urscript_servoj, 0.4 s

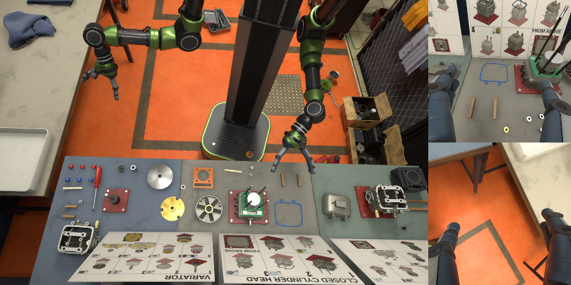R joints 62 6 98 28 -108 32, 363 -615 186, 34 -38 -86, -14 -92 36, 126, tips 0 -75 146, 12 74 147, -12 74 147. L joints 16 -27 109 62 -45 33, 469 256 178, 82 26 -52, 26 -96 -6, 126, tips 0 75 145, 12 -74 147, -12 -74 147. Torso joints 792. Base. Camera 851 10 1080, -40 -8 -91, -29 95 4
servoj([1.0807, 0.0994, 1.7056, 0.4876, -1.8780, 0.5595]) # right
rq_move(0) # right
set_thumb([0.000, -0.075, 0.146]) # right
set_index([0.012, 0.074, 0.147]) # right
set_middle([-0.012, 0.074, 0.147]) # right
servoj([0.2733, -0.4791, 1.9020, 1.0862, -0.7845, 0.5761]) # left
rq_move(0) # left
set_thumb([0.000, 0.075, 0.145]) # left
set_index([0.012, -0.074, 0.147]) # left
set_middle([-0.012, -0.074, 0.147]) # left
set_torso([0.792])
set_base([0.000, 0.000, 0.0000])

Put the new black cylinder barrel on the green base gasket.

servoj([1.0866, 0.1116, 1.6818, 0.4881, -1.8735, 0.5508]) # right
servoj([0.2496, -0.4828, 1.9085, 1.0706, -0.7640, 0.5935]) # left
set_index([0.012, -0.074, 0.146]) # left
set_base([-0.007, 0.105, 0.0019])
